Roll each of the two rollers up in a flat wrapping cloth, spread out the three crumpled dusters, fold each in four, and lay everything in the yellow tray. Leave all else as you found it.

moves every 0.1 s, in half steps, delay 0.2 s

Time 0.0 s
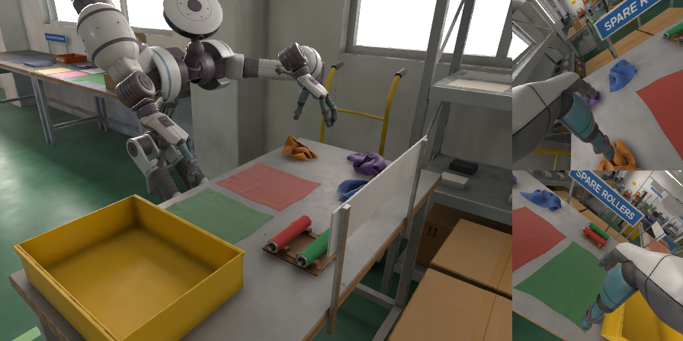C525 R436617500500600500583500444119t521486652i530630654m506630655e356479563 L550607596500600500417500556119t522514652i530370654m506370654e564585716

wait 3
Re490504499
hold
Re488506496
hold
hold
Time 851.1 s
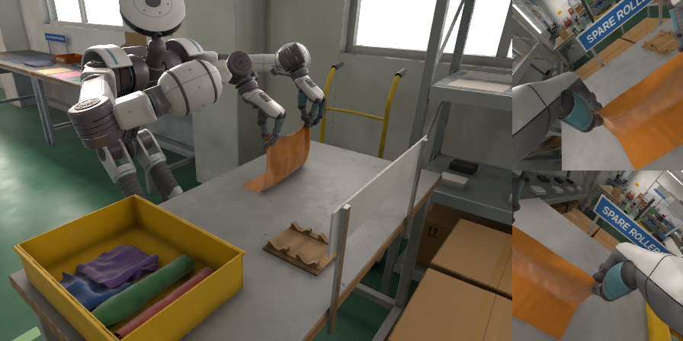C525 R507607532499600500583501444000t522549653i532562655m506559653e386579491 L545607582500600501426499567000t519453653i531439654m506441653e532573713

R525534477 L527534478
R527534478 L527534478
R527534479 L527534479
R525530481 L525530481
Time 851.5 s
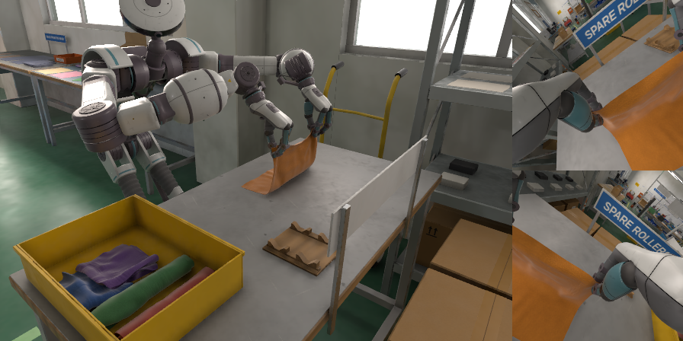C525 R512613528500600500583500444000t522549653i532562655m506559653e388582492 L550614578500600500426499567000t519453653i531439654m506441653e532576709

R519526482e508506503 L520524485
R514518488 L514518488e501500490
R509510491 L509512493
hold
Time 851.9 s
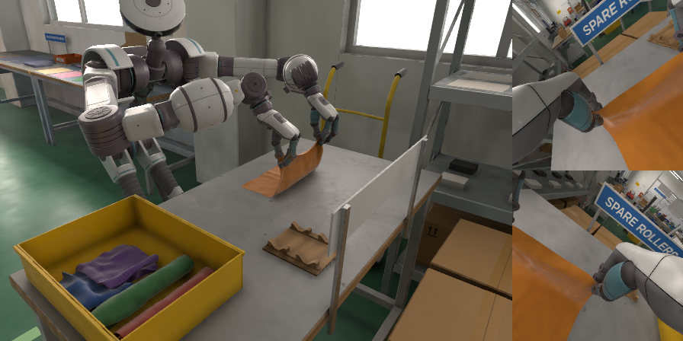C525 R517620524499600500583501444000t522549653i532562655m506559653e390585493 L556620573500600501426499567000t519453653i531439654m506441653e533579706

R500502500 L500502500
L500500500
hold
hold
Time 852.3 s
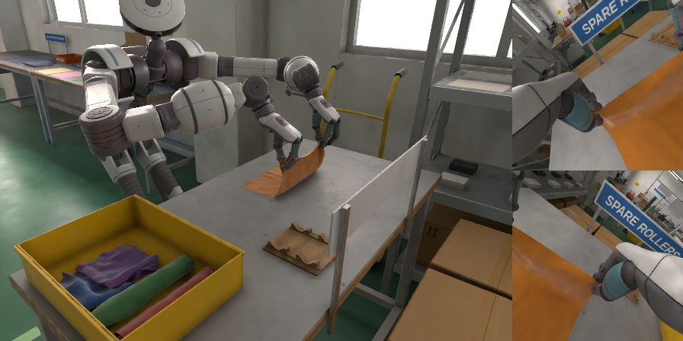C525 R519622522500600500583500444000t522549653i532562655m506559653e390585494 L558622572500600500426500567000t519453653i531439654m506441653e533579705

hold
R493500505498500498500 L493500505498500498500
R486500510497500495500 L486500510497500495500
R479500517495502493500 L479500519493500493500
R473500521493502491500 L473500522491500491500
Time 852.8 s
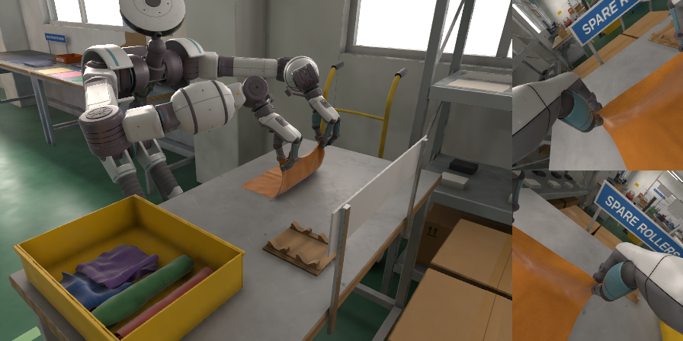C525 R519622523500600500583500444000t522549653i532562655m506559653e390586493 L558622572500600500426500567000t519453653i531439654m506441653e533579706

R468502526491500489500 L470502528491500491500
R466506526492500487500 L468504528489500488500
R466510526492500487500e465512491 L468510528489500488500
R466514526492500487500e469510494 L466514528489500488500
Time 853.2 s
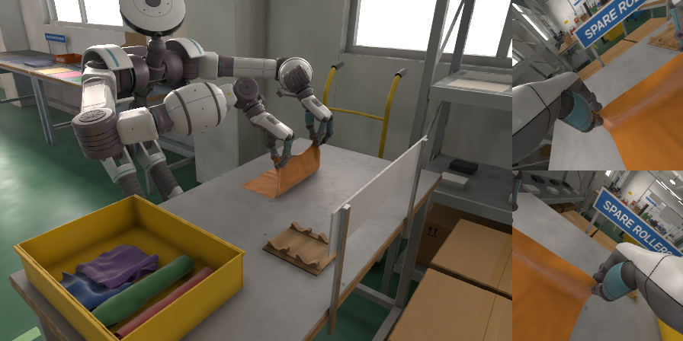C525 R514622527507600495582491444000t522549653i532562655m506559653e385588492 L552623576507600494426509567000t519453653i531439654m506441653e532580713

R468514526489500488500 L468516528489500488500
R468518526489500488500 L470518526489500488500
R470522524492500487500 L470522524489500488500e487514537
R471524522492500487500 L470524524489500488500e487512537
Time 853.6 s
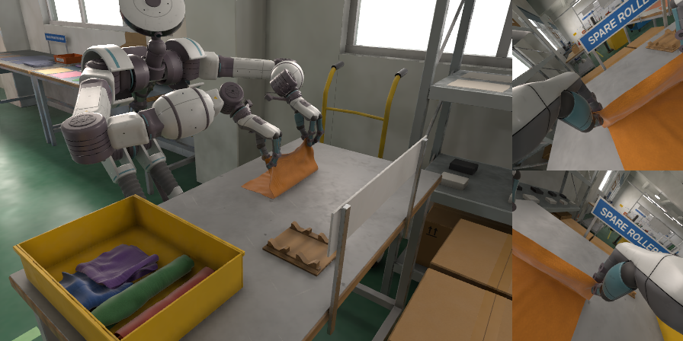C525 R507625532517598488581479445000t522549653i532562655m506559653e378590490 L546625582516598487428521566000t519453653i531439654m506441653e529583722

R473526522492500487500 L470526524489500488500e487512539
R473526522491500489500 L474528525489500488500
R475528521491500489500 L475528521489500490500
R475530519489500488500 L475530521489500490500
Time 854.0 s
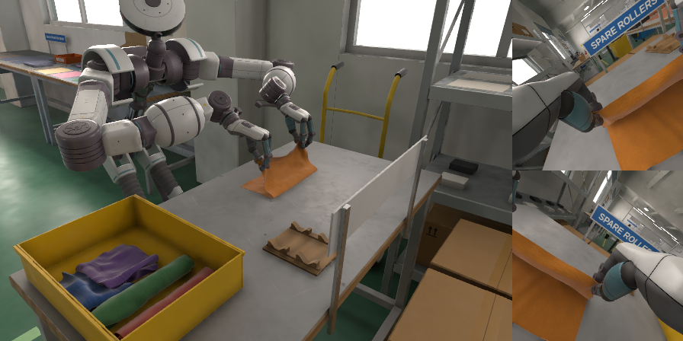C525 R502628536525595483579469446000t522549653i532562655m506559653e372596490 L540629586523595480430530564000t519453653i531439654m506441653e526586730

R477534519491500489500 L475532519489500490500
R479534517491500489500e481526503 L477534519491500489500
R482532514493500489500e485522504 L482530516491500491500
R484526512493500491500 L484524512493500493500
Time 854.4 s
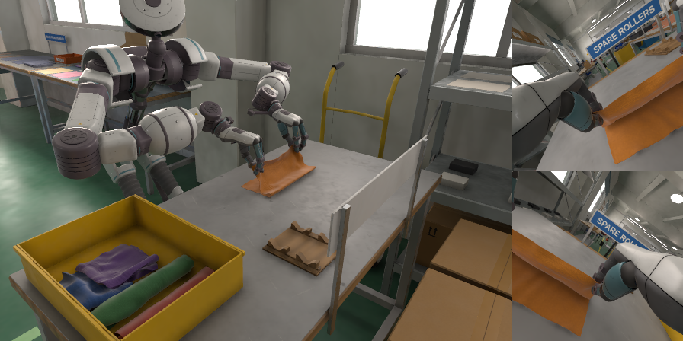C525 R496635540535591476575458449000t522549653i532562655m506559653e368602491 L535635590531591472433542561000t519453653i531440654m506441653e523591736

R489520509495500493500 L488520511495500495500
R493512505 L493514507497500495500
R497508504
L498502500
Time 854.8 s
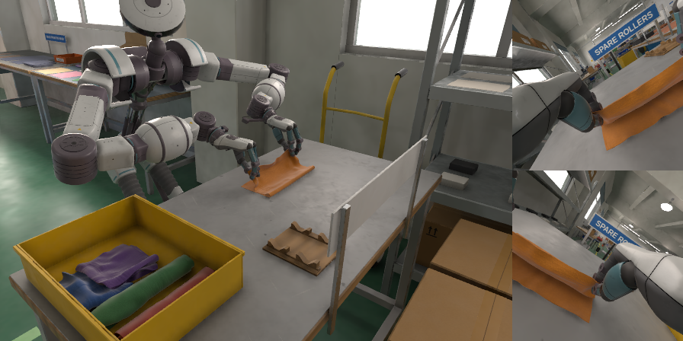C525 R493640542541587472572451451000t522549653i532562655m506559653e365607492 L531640593536587467435549559000t519453653i531440654m506441653e520594739

hold
hold
hold
hold
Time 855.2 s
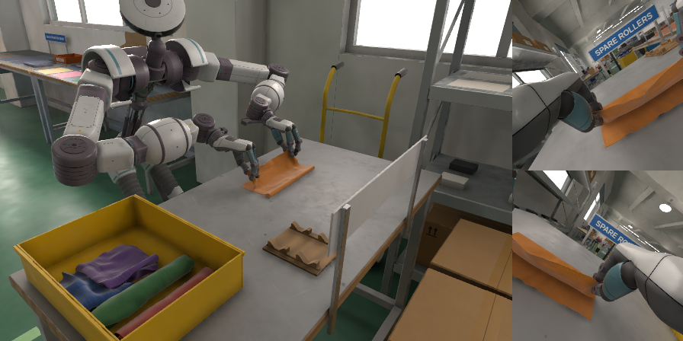C525 R493641543541587472572450451000t522549653i532562655m506559653e365607492 L531641593537587467436550558000t519453653i531440654m506441653e520595740

hold
R505492495502500502500 L506494497502500502500
R512484489503500505500 L514486490503500505500
R520476485505500507500 L521476483507500507500
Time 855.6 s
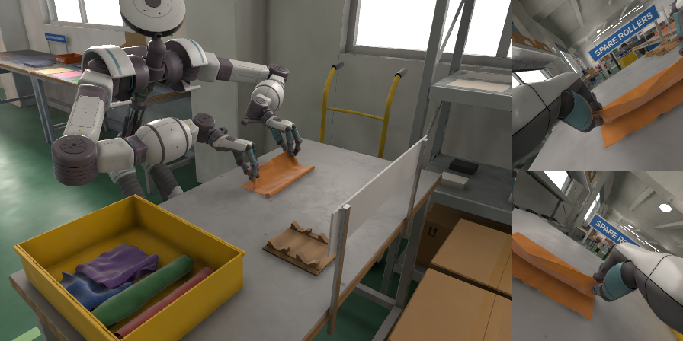C525 R493641543541587472572451451000t522549653i532562655m506559653e365607492 L531641593537587467436550558000t519453653i531440654m506441653e520595740

R525472479507500509500 L525472479509500509500e515474478
R530468476509500511500 L530466476509500509500
R530464474509500511500e523462495 L532462474511500512500
R532464474510500514500e523460493 L532462474513500512500
